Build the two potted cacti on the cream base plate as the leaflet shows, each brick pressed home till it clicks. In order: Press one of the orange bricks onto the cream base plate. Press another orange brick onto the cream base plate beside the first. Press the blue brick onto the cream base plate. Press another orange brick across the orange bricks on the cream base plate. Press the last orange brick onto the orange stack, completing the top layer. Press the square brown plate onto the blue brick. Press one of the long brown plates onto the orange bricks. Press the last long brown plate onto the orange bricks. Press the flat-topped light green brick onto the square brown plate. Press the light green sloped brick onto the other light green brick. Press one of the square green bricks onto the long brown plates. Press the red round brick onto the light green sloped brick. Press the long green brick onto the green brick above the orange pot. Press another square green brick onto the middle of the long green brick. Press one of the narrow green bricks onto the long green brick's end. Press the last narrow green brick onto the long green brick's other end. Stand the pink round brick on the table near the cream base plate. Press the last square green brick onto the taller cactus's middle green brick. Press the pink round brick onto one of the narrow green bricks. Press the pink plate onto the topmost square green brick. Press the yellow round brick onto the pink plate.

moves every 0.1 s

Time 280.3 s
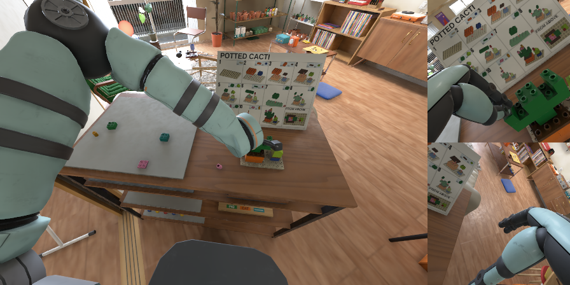C551 R603530314496600493552508585081t513490603i518589604m503590605e626516239 L528593332521596518491520403000t512466604i519461604m505456603e453516308 E507543

Lt501494498m500500501
Lt501497499i500501500m500500501
L499498499i500501500m500500501
hold
Lt501498500
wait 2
Lt501497499
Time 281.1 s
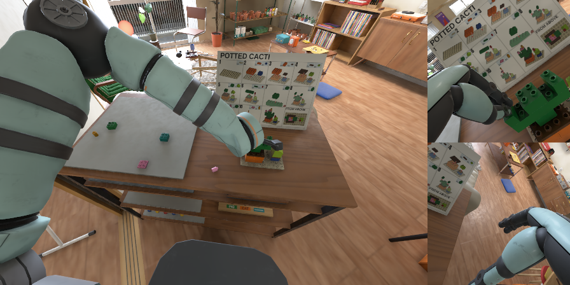C551 R603530314496600493552508585081t513490603i518589604m503590605e626516239 L528592332521596518491520403000t512466604i520460605m505455605e453515307 E507543

L499499499499500499500m500501500
L498499500497501496500
L497499500497501496500
L498500499
L499500499
